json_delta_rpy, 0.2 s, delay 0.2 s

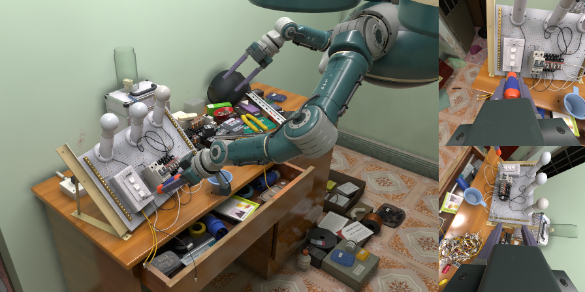R 439 96 431, 43 57 -69, 75 19 63, 42. L 352 457 274, 73 13 -67, 30 -94 14, 25. Camera -317 1025 909, 56 -65 -51, -75 -66 0

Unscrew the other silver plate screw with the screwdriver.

{"left": {"position": {"x": -1.0, "y": -0.6, "z": -0.7}, "rotation": {"roll": -19.5, "pitch": -0.7, "yaw": 17.0}, "grip": 0.00}}
